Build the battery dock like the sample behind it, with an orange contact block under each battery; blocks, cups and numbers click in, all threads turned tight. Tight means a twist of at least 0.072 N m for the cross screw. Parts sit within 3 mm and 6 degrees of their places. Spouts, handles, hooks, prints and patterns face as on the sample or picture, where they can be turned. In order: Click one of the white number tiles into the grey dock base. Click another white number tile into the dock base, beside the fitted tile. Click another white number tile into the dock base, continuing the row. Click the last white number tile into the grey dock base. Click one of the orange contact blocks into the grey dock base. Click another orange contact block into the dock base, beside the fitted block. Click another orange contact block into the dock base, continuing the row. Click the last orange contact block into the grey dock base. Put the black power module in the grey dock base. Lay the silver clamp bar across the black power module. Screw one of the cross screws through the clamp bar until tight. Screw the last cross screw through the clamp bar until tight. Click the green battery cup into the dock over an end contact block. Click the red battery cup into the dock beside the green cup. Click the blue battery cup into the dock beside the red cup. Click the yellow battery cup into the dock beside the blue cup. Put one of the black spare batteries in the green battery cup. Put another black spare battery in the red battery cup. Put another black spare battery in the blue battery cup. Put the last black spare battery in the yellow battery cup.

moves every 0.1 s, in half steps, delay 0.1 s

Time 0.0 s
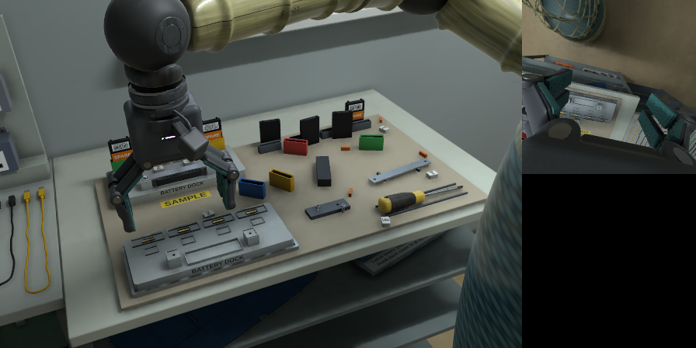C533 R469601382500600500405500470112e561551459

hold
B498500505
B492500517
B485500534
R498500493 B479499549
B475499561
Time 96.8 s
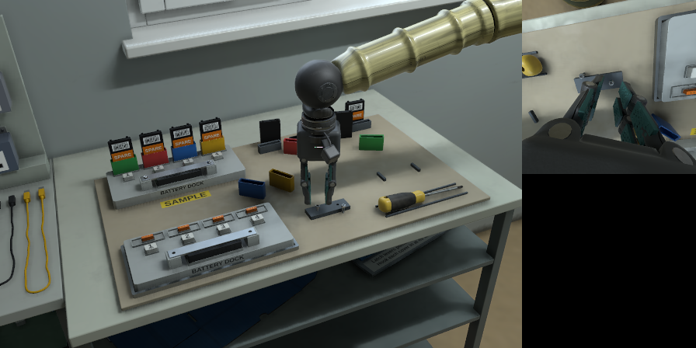C533 R521657468500600500400500508018e636572492

R498522499
R500520500
R500512500
hold
hold
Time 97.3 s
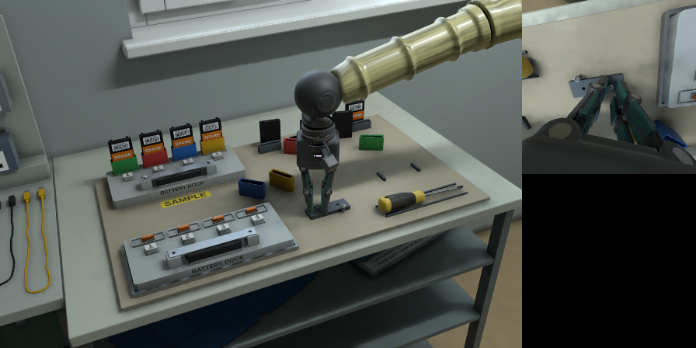C533 R521660468500600500400500508017e635574492

R501500498500500500484
hold
hold
hold
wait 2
R500478500
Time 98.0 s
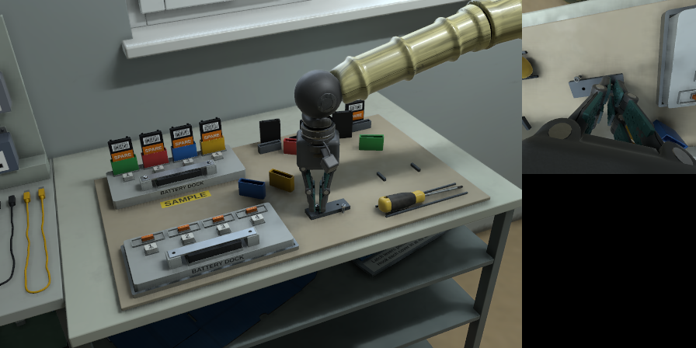C533 R521660468500600500400500508008e635574492

R496454499500496500500
R485424490500482500500
R466412478500466500500
R433428457501448498500e435472490
R405458440501436498500e396490487
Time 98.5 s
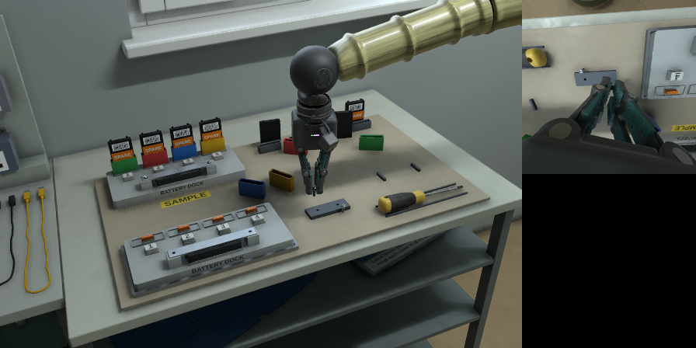C533 R513642463500600500401500483008e629566490

R389484431500432500500
R386494428500430500500
R389498427499430502500
R387500426499430502500
R386500428499430502500
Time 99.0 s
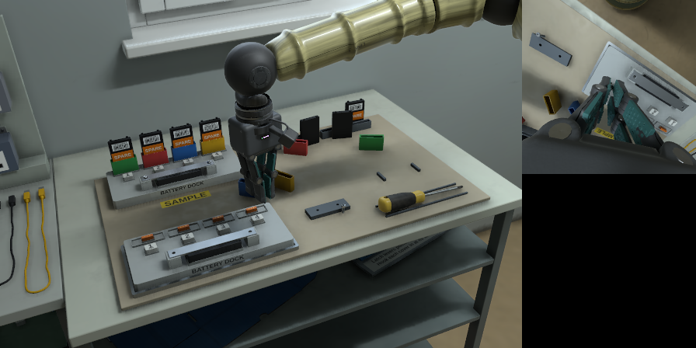C533 R487640447501600500427500432008e596567483

R388500429501432503500
R391502432501432503500
R399506435501430503500
R416518446499430502500
R434524459499434502500
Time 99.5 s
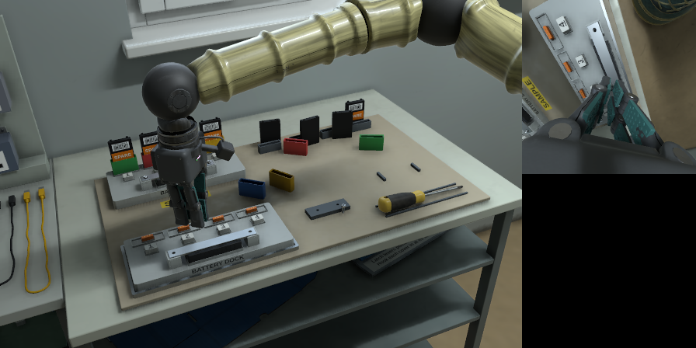C533 R458641428501600500483500401008e567572470

R462528477499452502500
R484528492501472503500
R496518499501486503500
hold
hold
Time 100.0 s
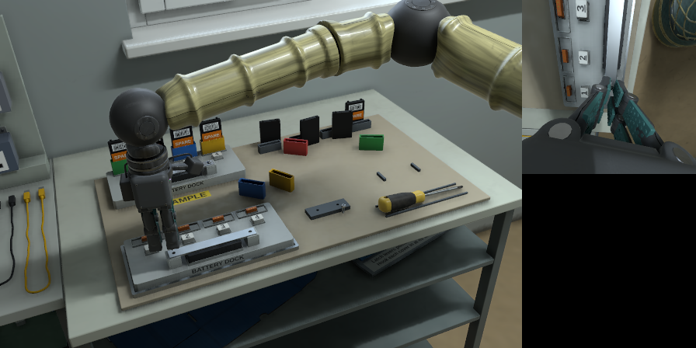C533 R451646424500600500516500401008e562576467

hold
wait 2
R502500501
hold
R501500503
hold
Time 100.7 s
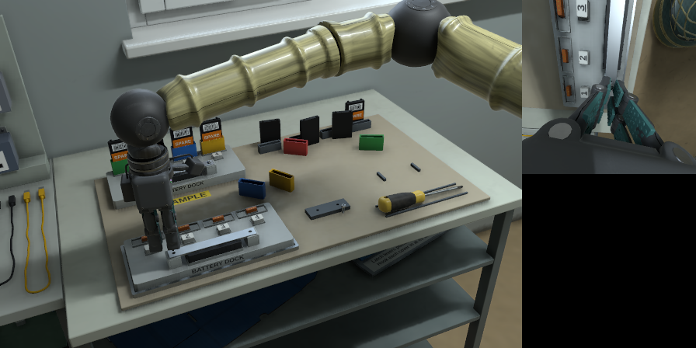C533 R451647424500600500516500401008e562576467

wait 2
R501502498
R499506497
R499508497
R500510500
R500510500
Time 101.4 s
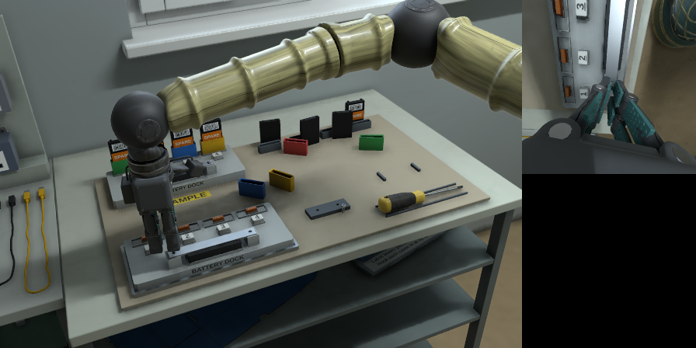C533 R451648424500600500515500401008e562577467

R500510500
R501510498
R500510500
R500508500
hold
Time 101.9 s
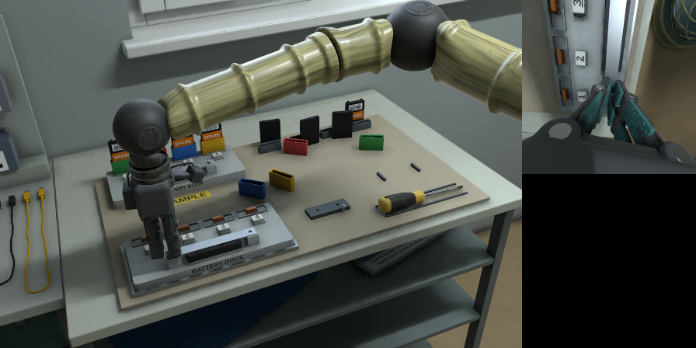C533 R451651424500600500515500401008e562578467

hold
hold
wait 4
R501500503500544500500
R501500509498586499500
R503500510498604499500
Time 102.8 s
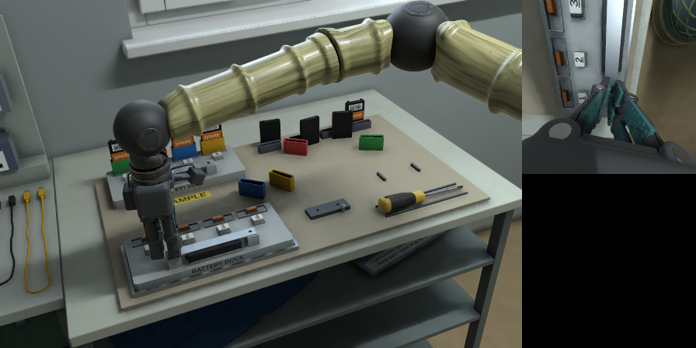C533 R451651425500600500494500400008e562577467

R505500508501604498500
R505500508501604498500
R508500507501604498500
R510500506500604500500
R511500504501604498500
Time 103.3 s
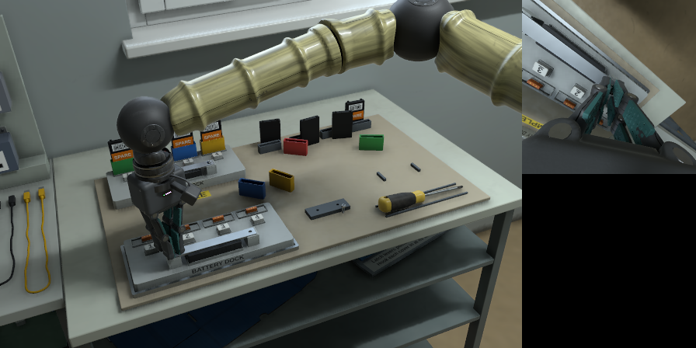C533 R452651427500600500414500449008e564572467

R512500502501604498500
R511500500501604498500
R511500498501604498500
R510500495501604498500
R509500493501604498500
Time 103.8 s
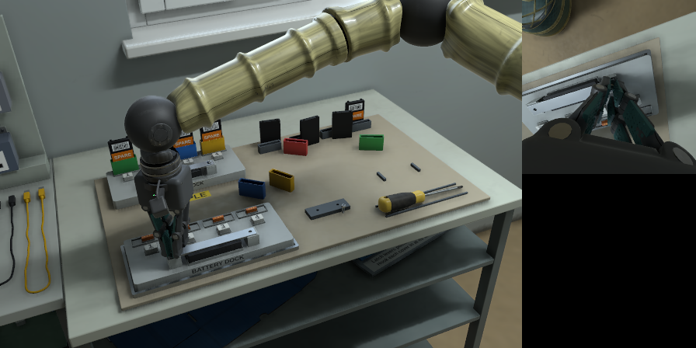C533 R455651427500600500409500542008e565564466

R510500491500604500500
R508500490500604500500
R506500490501604498500
R504500489499604497500
R502500488498604499500
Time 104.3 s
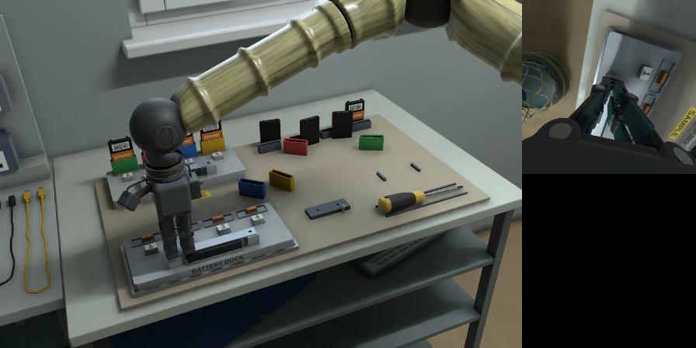C533 R456651425500600500484500599008e564556462

R501500487500604500500
R498500489501606498500
R495500490501606498500
R494500489500608500500
R493500491500610500500
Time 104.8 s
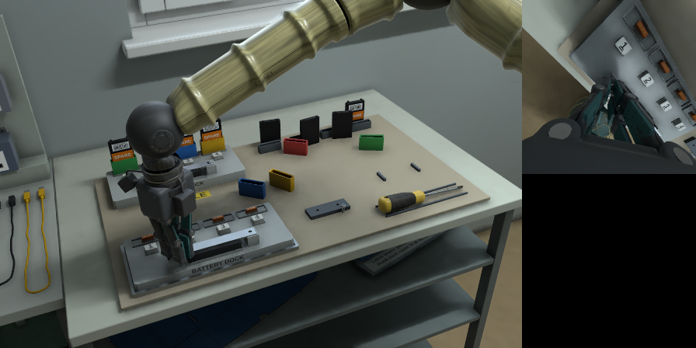C533 R455651423500600500574500568008e561546455

R491500495501610498500
R491500496501612498500
R490500498500614500500
R489500500500614500500
R490500503500614500500
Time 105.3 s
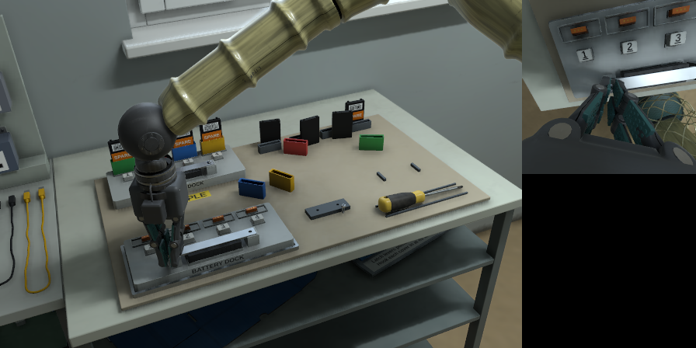C533 R453651422500600500596500470008e556537443

R492502505501616498500e477462442
R493502506501608498500
R497502503501566498500
R500500500500524500500
hold
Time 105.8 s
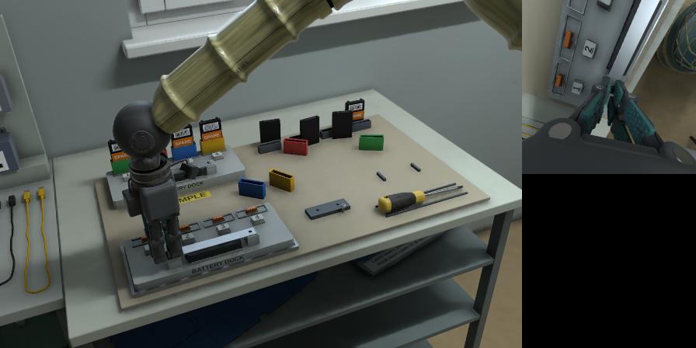C533 R451651423500600500543500409008e553530433

hold
R500500500500500500500
hold
hold
hold
R501500498500500500510
